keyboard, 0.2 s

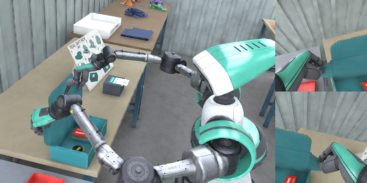R -204 675 1150, -17 92 -35, -91 -1 41, 0, tips 16 37 124, 20 49 125, 5 50 125, -12 50 121, -28 49 109. L -267 679 846, -1 93 37, 100 1 1, 0, tips 16 -42 124, 23 -54 125, 5 -56 125, -12 -58 121, -28 -52 109. Base. Camera 1683, 6 50 86, 99 -12 0

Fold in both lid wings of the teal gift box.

R> d4 s1 k2 e5 j1 L> d5 r1 i2 q6 j1
